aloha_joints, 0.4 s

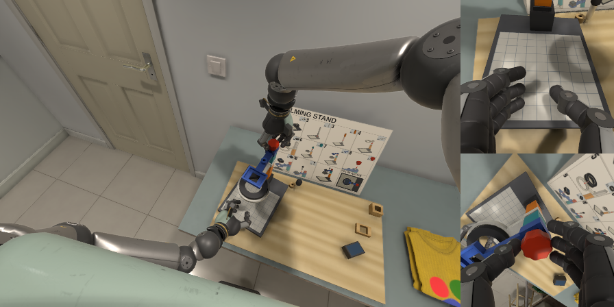R joints 104 -6 -134 66 -53 26 -148, 620 -8 1054, 6 -5 -100, 71 -70 8, 36, tips 0 -29 145, 23 21 147, 0 25 147, -23 23 146. L joints 15 33 -87 90 40 -28 130, 450 59 817, 77 -30 -56, -36 -93 -1, 30, tips 0 25 144, 23 -23 147, 0 -23 147, -23 -23 146. Torso joints 914. Base. Camera 123 19 1632, 58 15 -80, 25 -97 0
[0.263, 0.569, -1.524, 1.576, 0.700, -0.490, 2.277, 0.24, 0.000, 0.025, 0.144, 0.023, -0.023, 0.147, 0.000, -0.023, 0.147, -0.023, -0.023, 0.146, 1.816, -0.110, -2.347, 1.159, -0.925, 0.451, -2.586, 0.29, 0.000, -0.029, 0.145, 0.023, 0.021, 0.147, 0.000, 0.025, 0.147, -0.023, 0.023, 0.146, 0.914, 0.000, 0.000, 0.000]

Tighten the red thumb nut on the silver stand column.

[0.262, 0.567, -1.523, 1.549, 0.679, -0.474, 2.305, 0.24, 0.000, 0.026, 0.145, 0.023, -0.023, 0.147, 0.000, -0.023, 0.147, -0.023, -0.038, 0.150, 1.686, -0.099, -2.134, 0.972, -1.194, 0.366, -1.914, 0.14, 0.000, -0.015, 0.141, 0.023, 0.016, 0.145, 0.000, 0.018, 0.145, -0.023, 0.018, 0.145, 0.913, 0.000, 0.000, 0.000]
